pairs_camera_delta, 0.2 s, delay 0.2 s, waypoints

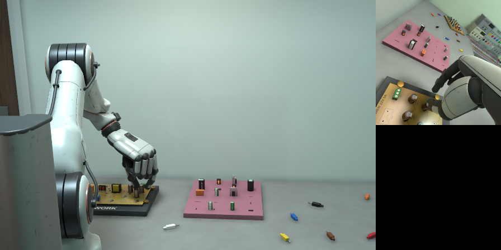R -152 195 1468, 4 97 23, 95 3 -32, 5, tips 29 45 177, 30 86 178, 8 57 91, -14 53 83, -30 54 77. Base. Camera 593, -3 -97 -23

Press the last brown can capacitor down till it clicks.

position x=+0 y=+8 z=+1 rotation rx=-0.5 ry=+0.1 rz=-0.1 thumb thumb_x=+0 thumb_y=+0 thumb_z=+0 index index_x=+0 index_y=-1 index_z=+0 middle middle_x=+0 middle_y=+0 middle_z=+0 ring ring_x=-1 ring_y=-1 ring_z=+1 little little_x=+1 little_y=+0 little_z=+0 | base forward=+0 left=+0 turn_left=+0.0
